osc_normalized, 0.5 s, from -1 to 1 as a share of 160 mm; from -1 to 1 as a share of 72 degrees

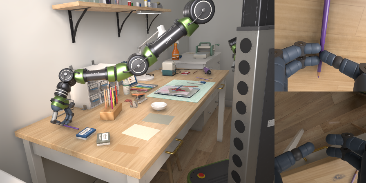R 463 -397 812, 0 0 -100, -35 94 0, 17, tips 0 -18 130, 12 17 131, -12 16 131. L 202 899 750, 0 0 -100, -64 77 0, 0, tips 0 8 129, 12 -8 131, -12 -7 131. Base. Camera -849 856 1188, 91 -30 -28, -33 -94 -6

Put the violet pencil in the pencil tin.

[0.000, 0.000, 0.000, 0.000, 0.000, 0.000, 0.72, 0.000, 0.000, 0.000, 0.000, 0.000, 0.000, 0.000, 0.000, 0.000, 0.008, -0.055, 0.375, 0.000, 0.000, 0.000, 1.00, 0.000, 0.000, 0.000, 0.000, 0.000, 0.000, 0.000, 0.000, 0.000, 0.000, 0.000, 0.000]
